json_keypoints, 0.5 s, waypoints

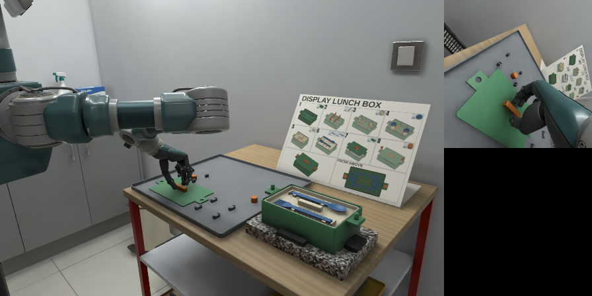R 433 -151 32, -5 -35 -94, 99 -12 -1, 25, tips 15 27 124, 24 67 125, 6 67 125, -10 40 66, -22 39 60. Base. Camera -191 -855 434, 73 61 -30, 63 -78 -4
{"arm": {"points": [438.9, -110.0, 144.1, 411.3, -148.8, 31.7, 455.6, -154.0, 31.4], "thumb": [15.2, 27.2, 123.9], "index": [23.7, 66.6, 125.1], "middle": [6.1, 66.9, 125.0], "ring": [-10.1, 40.4, 66.2], "little": [-21.6, 39.0, 59.8]}, "base": [0.0, 0.0, 0.000]}

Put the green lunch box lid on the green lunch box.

{"arm": {"points": [439.1, -110.2, 136.6, 414.6, -149.3, 24.2, 452.9, -153.8, 24.0], "thumb": [15.2, 31.2, 123.9], "index": [23.4, 62.7, 124.8], "middle": [6.1, 62.9, 125.0], "ring": [-10.1, 40.4, 66.4], "little": [-21.3, 39.1, 60.0]}}
